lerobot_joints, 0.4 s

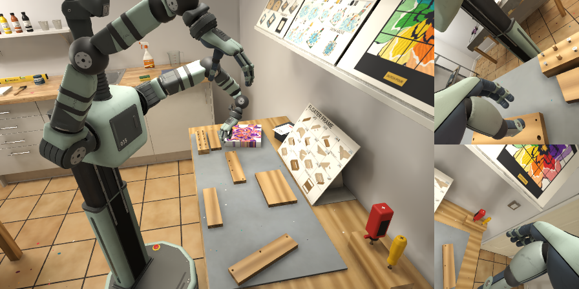R joints 157 -11 23 46 43 -69 -20, 554 -66 607, 0 0 -100, 100 0 0, 81, tips 13 -10 103, 18 89 104, 3 90 105, -11 90 102. L joints 115 33 -40 79 -64 -58 -124, 337 447 110, -1 0 -100, 48 87 0, 29, tips 13 -20 105, 20 -63 106, 5 -62 106, -9 -33 55. Torso joints 832. Base. Camera 771 -665 816, -34 78 -53, 93 37 -7
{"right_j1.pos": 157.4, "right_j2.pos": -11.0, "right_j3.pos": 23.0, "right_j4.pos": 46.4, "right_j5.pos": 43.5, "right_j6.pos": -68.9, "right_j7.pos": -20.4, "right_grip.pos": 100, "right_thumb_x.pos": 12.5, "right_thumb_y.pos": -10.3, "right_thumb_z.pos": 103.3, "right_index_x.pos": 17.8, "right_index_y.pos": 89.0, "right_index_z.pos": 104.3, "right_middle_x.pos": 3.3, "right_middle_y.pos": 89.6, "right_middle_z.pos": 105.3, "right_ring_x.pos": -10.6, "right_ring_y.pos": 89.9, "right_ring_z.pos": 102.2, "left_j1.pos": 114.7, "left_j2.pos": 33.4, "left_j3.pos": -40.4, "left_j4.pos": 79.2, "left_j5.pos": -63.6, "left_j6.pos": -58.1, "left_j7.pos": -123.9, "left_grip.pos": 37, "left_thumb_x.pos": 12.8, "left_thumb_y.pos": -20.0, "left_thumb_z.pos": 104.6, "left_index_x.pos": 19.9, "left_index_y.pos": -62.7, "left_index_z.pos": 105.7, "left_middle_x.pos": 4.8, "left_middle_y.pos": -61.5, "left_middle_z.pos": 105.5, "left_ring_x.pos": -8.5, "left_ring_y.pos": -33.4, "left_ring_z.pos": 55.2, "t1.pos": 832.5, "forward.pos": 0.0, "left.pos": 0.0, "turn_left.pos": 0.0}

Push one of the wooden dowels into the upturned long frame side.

{"right_j1.pos": 157.4, "right_j2.pos": -11.0, "right_j3.pos": 23.0, "right_j4.pos": 46.4, "right_j5.pos": 43.5, "right_j6.pos": -68.9, "right_j7.pos": -20.4, "right_grip.pos": 100, "right_thumb_x.pos": 12.5, "right_thumb_y.pos": -10.3, "right_thumb_z.pos": 103.3, "right_index_x.pos": 17.8, "right_index_y.pos": 89.0, "right_index_z.pos": 104.3, "right_middle_x.pos": 3.3, "right_middle_y.pos": 89.6, "right_middle_z.pos": 105.3, "right_ring_x.pos": -10.6, "right_ring_y.pos": 89.9, "right_ring_z.pos": 102.2, "left_j1.pos": 120.2, "left_j2.pos": 36.1, "left_j3.pos": -47.5, "left_j4.pos": 90.6, "left_j5.pos": -62.5, "left_j6.pos": -49.2, "left_j7.pos": -121.3, "left_grip.pos": 22, "left_thumb_x.pos": 12.9, "left_thumb_y.pos": -27.3, "left_thumb_z.pos": 103.6, "left_index_x.pos": 19.9, "left_index_y.pos": -54.2, "left_index_z.pos": 104.7, "left_middle_x.pos": 4.8, "left_middle_y.pos": -54.3, "left_middle_z.pos": 104.5, "left_ring_x.pos": -8.5, "left_ring_y.pos": -33.4, "left_ring_z.pos": 54.2, "t1.pos": 832.4, "forward.pos": 0.0, "left.pos": 0.0, "turn_left.pos": 0.0}
